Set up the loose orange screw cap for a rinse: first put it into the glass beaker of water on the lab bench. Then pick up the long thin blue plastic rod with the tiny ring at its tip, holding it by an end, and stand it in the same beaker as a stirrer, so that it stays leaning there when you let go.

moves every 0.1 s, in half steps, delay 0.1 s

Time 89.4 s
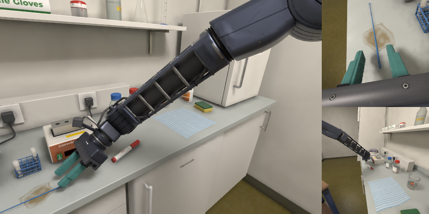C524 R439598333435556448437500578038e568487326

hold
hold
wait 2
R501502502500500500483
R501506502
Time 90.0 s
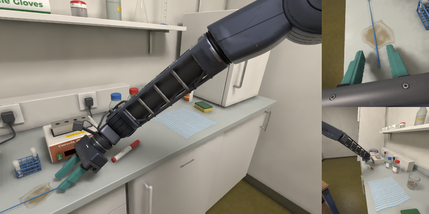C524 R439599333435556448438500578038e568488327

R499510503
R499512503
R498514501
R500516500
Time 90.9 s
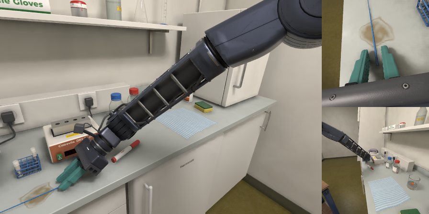C524 R439602334435556448437500578021e567490328

hold
hold
R500500500500500500478
hold
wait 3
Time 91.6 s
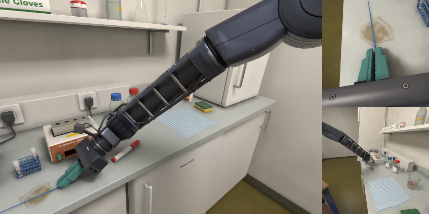C524 R439602334435556448438500578002e567490328

hold
R505482504502500499500
R507460510504502498500
R513424520505504497500
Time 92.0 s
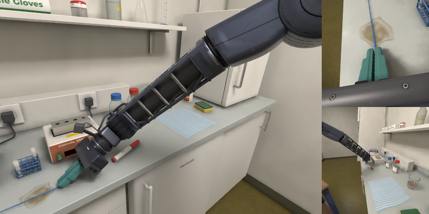C524 R439601334435556448438500578002e567489328

R518398531504506495500
R527380544506508495500
R534374554508510494500
R544378568511510495500
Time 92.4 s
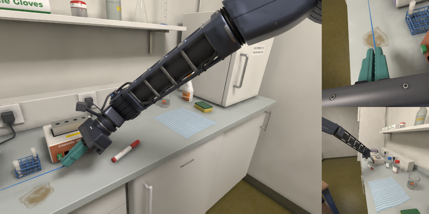C524 R442585339435559453440499580002e572480323

R549386578511512495500
R557398590512512494500
R563410598512512492500
R567422605513512491500
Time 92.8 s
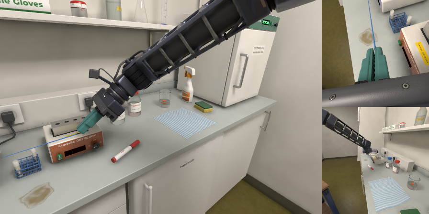C524 R451566352434564461446496584002e581469317

R570430610512514492500
R573434613512514492500
R575438617513514491500
R575440617513512491500
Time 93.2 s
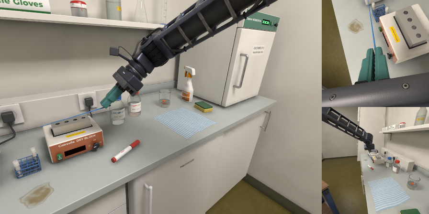C524 R463554370435570471452492587002e589462315

R575444617513514491500
R577448620514514493500
R579454619513514491500
R578458622515514490500
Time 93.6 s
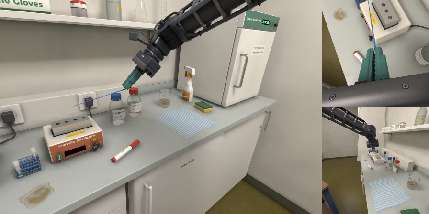C524 R476545389437575481458488590002e594459315

R581462623515514490500
R581464623515514490500
R581468623515514490500
R582472625515514490500
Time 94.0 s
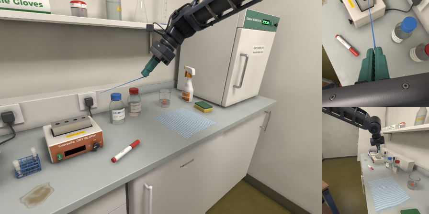C524 R490539409440580492465482592002e598459317

R582478626517514489500
R582482626517514489500
R582484626517514489500
R585486627516514487500
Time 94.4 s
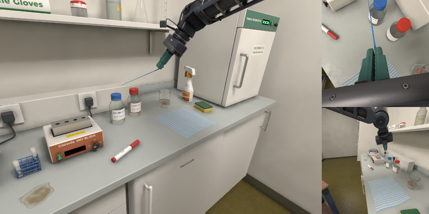C524 R503535430445583504471476593002e599460322

R585486627514514488500
R583490628516514487500
R585490627517514489500
R582492622517512489500
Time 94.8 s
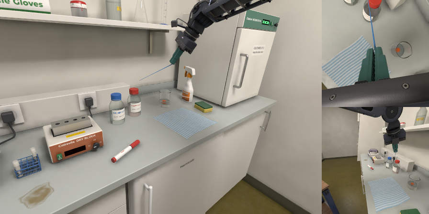C524 R518533451452586515476470592002e600465329

R577492616515512490500e483542542
R563494593512510492500e480538535
R544496568508506494500
R525496536506504495500
